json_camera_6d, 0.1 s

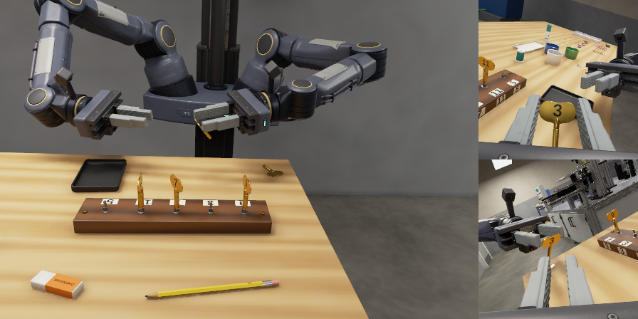R -192 -82 742, 97 13 -21, -24 66 -71, 16. L -70 -78 732, -91 23 -34, -41 -55 72, 39. Camera 356, 7 -91 -41
{"right": {"position": [-0.192, -0.082, 0.742], "rotation": [-0.042, -0.739, -0.673, -0.243, 0.661, -0.710], "gripper": 0.016}, "left": {"position": [-0.070, -0.078, 0.732], "rotation": [0.019, -0.800, -0.600, -0.413, -0.552, 0.724], "gripper": 0.039}}

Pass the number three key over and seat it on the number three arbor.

{"right": {"position": [-0.166, -0.081, 0.742], "rotation": [-0.011, -0.738, -0.674, -0.252, 0.654, -0.713], "gripper": 0.016}, "left": {"position": [-0.068, -0.090, 0.726], "rotation": [0.115, -0.842, -0.527, -0.317, -0.534, 0.784], "gripper": 0.029}}
